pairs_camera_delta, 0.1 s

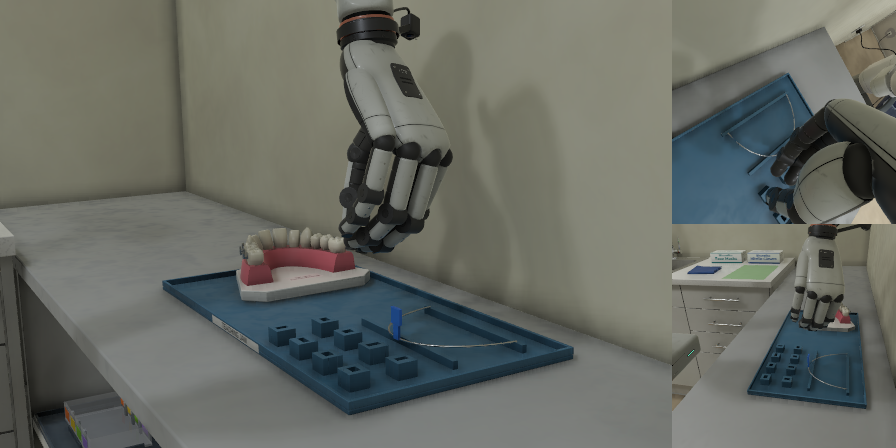R 32 4 941, -37 87 33, 66 49 -56, 14, tips 22 49 177, 30 84 178, 6 84 178, -17 85 172, -39 88 155. Base. Camera 1159, -2 -98 -19

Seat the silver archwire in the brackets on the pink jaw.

position x=+13 y=+7 z=-32 rotation rx=-0.9 ry=+18.6 rz=+3.5 grip=-1 thumb thumb_x=+0 thumb_y=+1 thumb_z=+0 index index_x=+0 index_y=+0 index_z=+0 middle middle_x=+0 middle_y=+1 middle_z=+0 little little_x=+0 little_y=+0 little_z=+0 | base forward=+0 left=+0 turn_left=+0.0
